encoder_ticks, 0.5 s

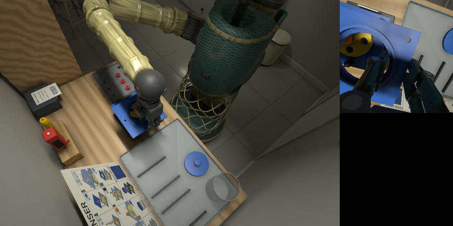R joints 120 31 82 103 116 92 -94, 667 -15 201, 1 0 -100, 26 96 1, 39. Torso joints 473. Camera 916 192 879, -42 -22 -88, -60 80 9
3413,2398,2983,3216,3372,3093,977,39,473

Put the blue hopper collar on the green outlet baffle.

3416,2477,2970,3302,3364,3088,981,0,473
